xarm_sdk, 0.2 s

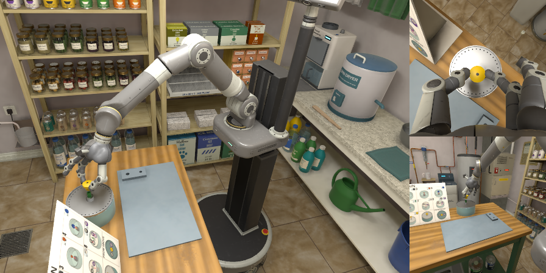R 790 41 171, 45 16 -88, 39 -92 3, 29, tips 0 -28 175, 30 95 176, 0 25 177, -30 95 176. Base. Camera 846 909 987, -44 -68 -59, -86 50 7
arm.set_servo_cartesian([790.2, 41.1, 170.9, 178.0, -28.6, 23.8])
arm.set_gripper_position(164)
arm.move_thumb(0.0, -28.1, 174.7)
arm.move_index(30.3, 94.9, 176.4)
arm.move_middle(0.0, 24.7, 177.0)
arm.move_ring(-30.3, 95.1, 176.4)
base.move(0.0, 0.0, 0.0)

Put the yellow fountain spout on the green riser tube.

arm.set_servo_cartesian([793.6, 43.0, 167.3, 177.5, -29.0, 24.3])
arm.set_gripper_position(82)
arm.move_thumb(0.0, -2.2, 164.4)
arm.move_index(30.3, 94.9, 176.5)
arm.move_middle(0.0, -15.0, 157.9)
arm.move_ring(-30.3, 95.5, 176.3)
